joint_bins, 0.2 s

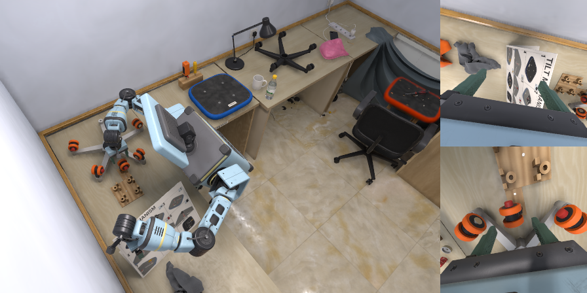R joints 122 76 -85 129 -87 93 -37, 392 -337 882, -1 1 -100, 100 0 -1, 74. L joints 138 34 -76 76 98 -115 45, 571 239 1081, 0 0 -100, 0 -100 0, 110. Torso joints 336. Base. Camera 598 722 2333, -41 -44 -80, -79 61 7

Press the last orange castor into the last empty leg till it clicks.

122 127 134 130 127 129 129 172 128 128 128 128 128 128 128 255 129 128 128 128
